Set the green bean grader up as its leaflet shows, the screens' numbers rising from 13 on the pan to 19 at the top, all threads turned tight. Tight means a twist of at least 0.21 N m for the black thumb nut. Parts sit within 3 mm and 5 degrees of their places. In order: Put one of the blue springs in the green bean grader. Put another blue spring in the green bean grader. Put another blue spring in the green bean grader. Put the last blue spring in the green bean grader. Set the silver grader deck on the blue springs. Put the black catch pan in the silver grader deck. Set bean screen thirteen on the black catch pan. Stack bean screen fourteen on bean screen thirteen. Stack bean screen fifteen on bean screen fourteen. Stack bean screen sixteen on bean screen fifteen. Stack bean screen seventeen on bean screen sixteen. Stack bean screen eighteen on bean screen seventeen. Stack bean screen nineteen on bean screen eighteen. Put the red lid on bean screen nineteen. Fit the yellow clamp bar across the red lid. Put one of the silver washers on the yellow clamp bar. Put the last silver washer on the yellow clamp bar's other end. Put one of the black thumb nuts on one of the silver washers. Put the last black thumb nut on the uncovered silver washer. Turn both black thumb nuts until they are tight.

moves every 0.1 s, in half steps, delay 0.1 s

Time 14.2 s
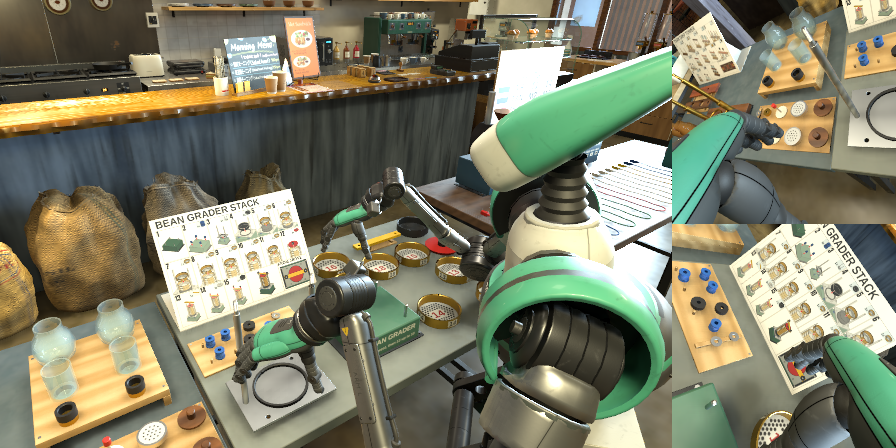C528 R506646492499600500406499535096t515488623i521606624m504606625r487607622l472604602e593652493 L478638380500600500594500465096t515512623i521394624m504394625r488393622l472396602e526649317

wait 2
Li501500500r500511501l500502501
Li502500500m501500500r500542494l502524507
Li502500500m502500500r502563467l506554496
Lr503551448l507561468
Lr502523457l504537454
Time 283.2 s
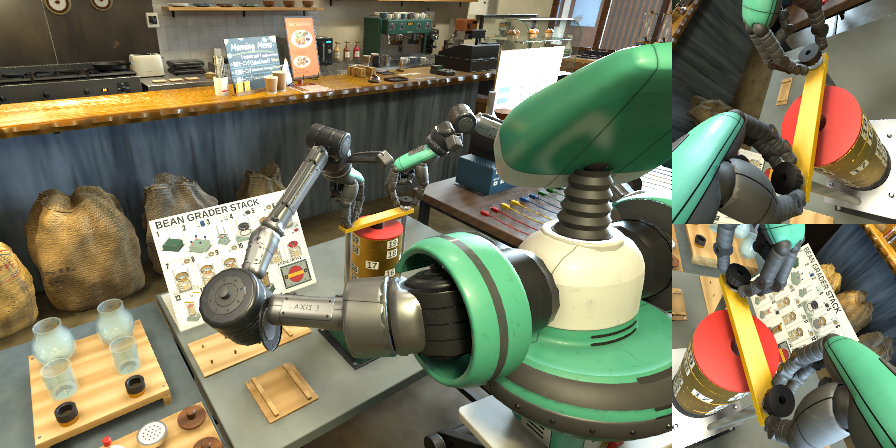C528 R540610490500600500405500531027t513526624i524567626m506567626r490540566l479539560e644586478 L507611467498600500454499411025t517474624i524434625m506433625r491460563l479461557e462608385

R499500499500618500500t501502500i501499500m500499500r500500499 L499498501500620500500t500497500i500501500m500501500r500500501l500500501
R496498499501602499500t500499500i501500501m500500501r500500501l500500501 L500498503500604500500t499500500i500499500m500499500e525482563
R496500499501524499500t500498500i500501501m500501501 L500498503501526499500t499501500i500498500m500498500e499476507
R497500500501440499500t501497500i500503500m500502500 L499498501501442499500t499501500i500497500m500497500
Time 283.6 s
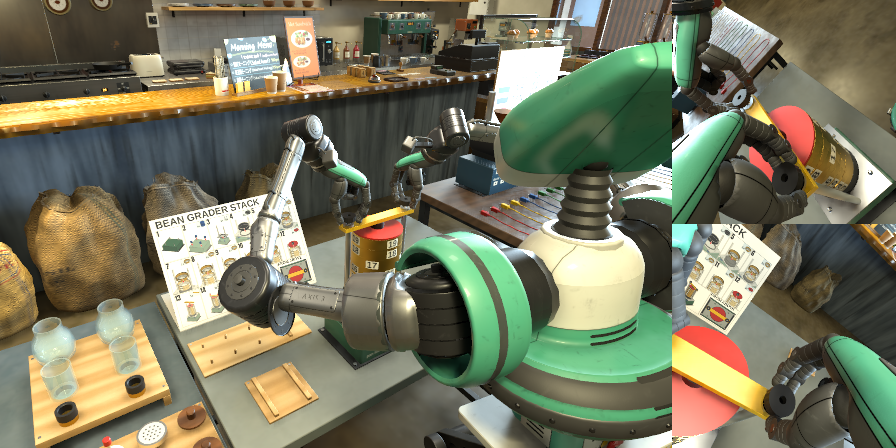C528 R540610490499600500455500590027t512525625i524568626m506567626r490540565l479539559e636577477 L507611467498600500404498471027t518476625i524434625m506434625r491460563l479461557e467608396

R503500500500394500500t501498500i500503500m500503500 L500498497501396499500t499502500i500497500m500496500
R506500500500384500500t500497500i500504500m500504500 L503498497501386499500t500501500
R503498503500382503500t501499500e523540503 L501498501501384499500i500497500m500498500r500500501l500500501
R500500503500382503500t502505499i500495499m500496499 L500500500501382499500t498496500i500503500m500502500r499500503l500500502
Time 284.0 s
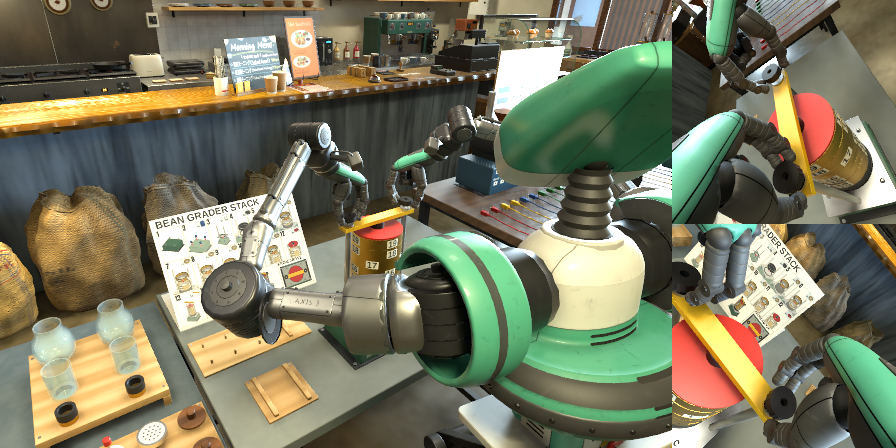C528 R540610490501600500414501550034t513522625i524571626m506570626r490540566l478539560e644583478 L507611467498600500436499423032t517477624i524431625m506430625r491460563l479461557e462605385

R497500503500382503500t502507499i500495499m500496499 L500500500503382500500i500502500m500501500
R499500501499396501500t502510498i499494498m500495498r500500498l501500498 L500498500504398499500t499493498i499504499m500502499r499500500l501500500
R500498500499474501500t500501500i499500500m500499500r501500500l501500500 L501498501501476499500t500499500i500502500m500503500r500500501l500500501
R499500499499560501500t500504500i500498500m500498500r500500499l500500499e535480495 L501498501499562501500t501495499m500501500r501500500
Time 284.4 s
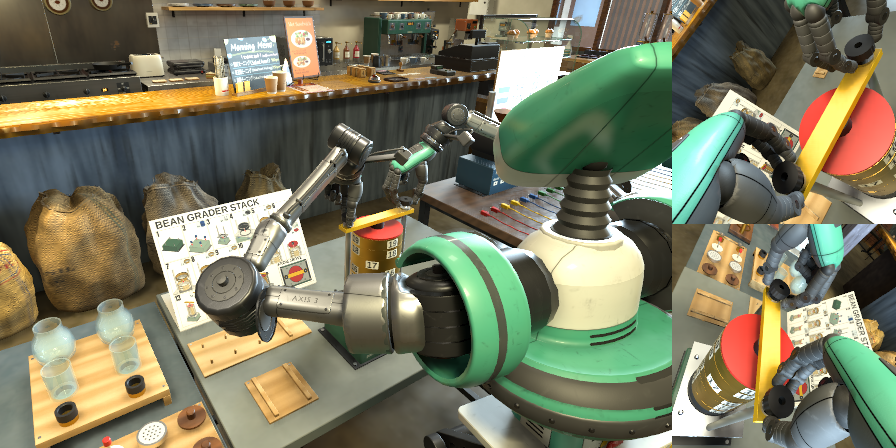C528 R540610490500600501404500473027t516525624i524567625m506567625r490540566l478539559e638590479 L507611467499600500511501401028t514475624i524432625m506431625r490460566l479461559e461602384

R500498497500606500500t500508498i500496499m500497499r500501498l500500498 L500498500499608501500t502491499i500503500m500502500r500499498l500500498
R500498497499616499500t501511498i500495499m500496499r500500497 L499498499499618501500t501487497i499505499m500503499r500500497
R497500497499616499500t503510498r500500497l501501497 L496500501499618499500i499504499r500500497
R497500497500616500500t503508499r500500498 L497500503499618499500t499491498
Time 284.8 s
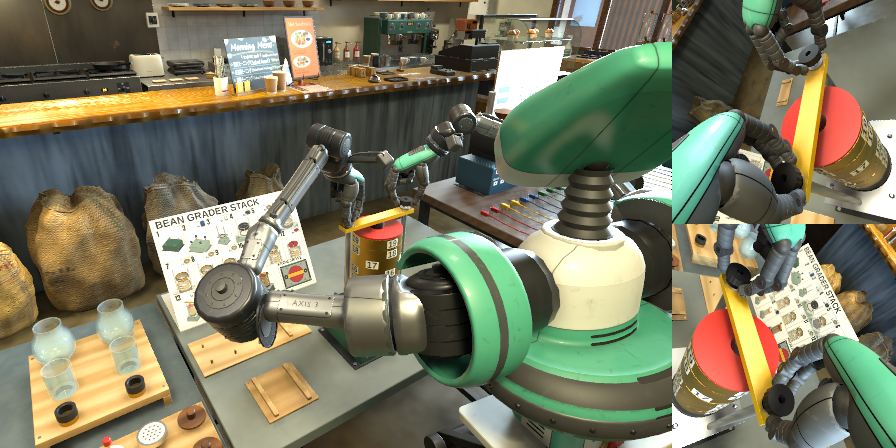C528 R541610490500600500405500531025t513526624i524567625m506566625r490541563l479539557e645585478 L507611467497600500454499411025t517473624i524435625m506433625r490459564l478461558e461604383

R497500497500618500500t501503500i500499500m500499500r500500501l500500501e445452496 L499500504499618499500t499498500i500501500m500501500r500500501
R496500499500604500500t501500500i500501500m500501500 L500498503499604499500t499501500i500499500m500499500l500500501
R496500499501526499500t501499500i500502500m500502500 L500498503500528497500t498502500i500498500m500498500
R497500500501440499500t501498500i500503500m500502500 L500500503501442499500t498502500i500498500m500497500
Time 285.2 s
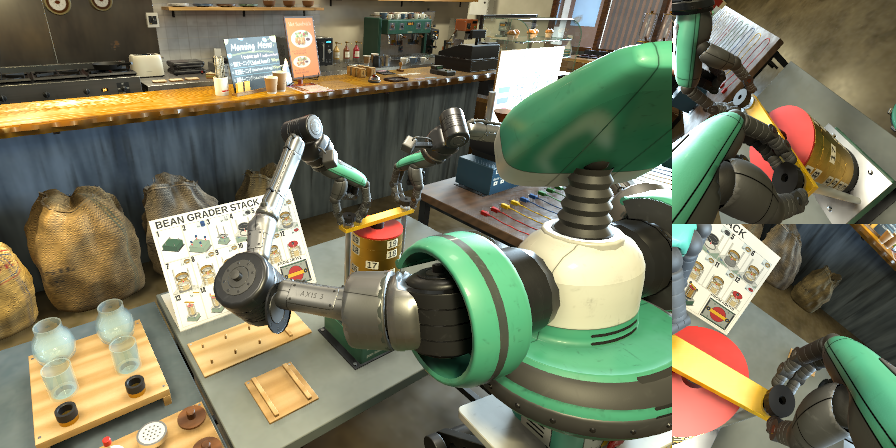C528 R540610490499600500456500590027t512525624i524567625m506567625r490540563l479540557e636576477 L507610467498600500404498471026t519475625i524434625m506433625r490460564l478461557e466606395

R503498500500394500500m500502500e559536502 L500498500500396500500t498502500i500497500m500496500
R504498501500384500500 L501498499501386499500m500498500
R503498503501382501500t500500499 L501498499501384499500
R500500503500382503500t502504500i500498500m500497500r500500503l500500502 L500500500501384499500t498496500i500503500m500501501r500500502l501500502
